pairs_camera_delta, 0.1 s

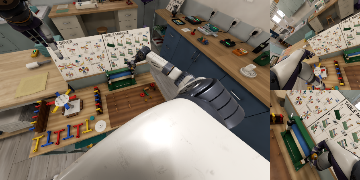R -28 -192 804, 0 54 84, -76 -54 35, 15, tips 12 30 124, 25 58 125, 6 62 125, -10 43 56, -22 42 51. L -317 -165 361, 0 54 84, 63 66 -42, 96, tips 15 12 123, 21 -106 124, 4 -106 125, -13 -107 122, -28 -104 102. Base. Head -39 57. Camera 783, 0 -54 -84

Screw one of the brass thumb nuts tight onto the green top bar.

R: position x=+0 y=-2 z=+1 rotation rx=+0.0 ry=+4.9 rz=+7.6 grip=-14 thumb thumb_x=+13 thumb_y=+32 thumb_z=-14 index index_x=-4 index_y=-12 index_z=-5 middle middle_x=-1 middle_y=-16 middle_z=-7 ring ring_x=+0 ring_y=+0 ring_z=+0 little little_x=+0 little_y=+0 little_z=+0 | L: position x=+0 y=+0 z=+1 | base forward=+0 left=+0 turn_left=+0.0 | head pan=-0.1 tilt=-0.1
